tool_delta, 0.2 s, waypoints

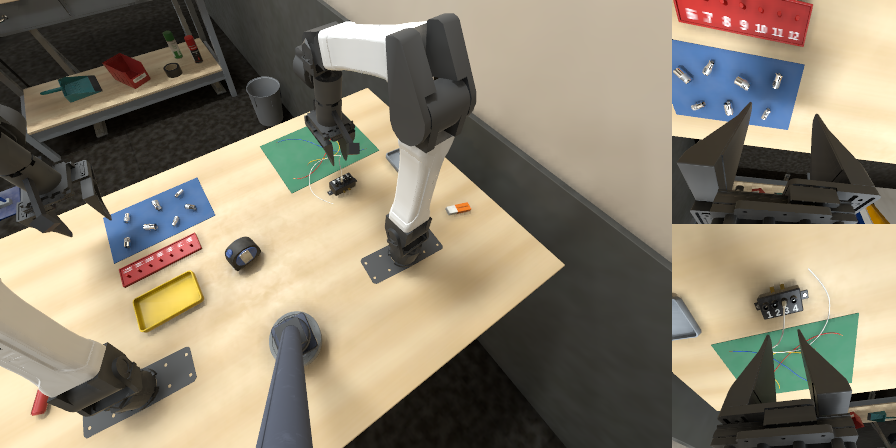R 6 500 466, 1 100 -1, -87 0 -50, 33. L -525 488 274, 2 100 -1, -86 2 -51, 75. Camera 596, 0 87 49, 100 0 0

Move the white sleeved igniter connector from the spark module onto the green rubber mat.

R518504521500500498497
